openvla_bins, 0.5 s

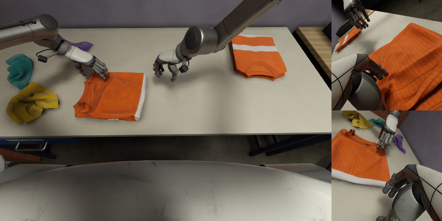R 0 -152 618, 0 46 89, -86 -45 23, 48, tips 13 19 134, 25 83 135, 6 83 135, -12 84 131. L -364 -177 700, -1 46 89, -100 -6 2, 93, tips 10 3 134, 25 -106 137, 6 -107 136, -11 -106 131. Base. Head 0 62. Camera 1430, 0 -46 -89

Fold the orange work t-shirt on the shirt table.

128 128 128 128 128 128 119 128 128 128 128 128 128 128 128 128 128 128 128 141 158 99 129 123 130 181 129 122 128 128 135 128 128 136 128 128 136 128 128 128 128 128 128
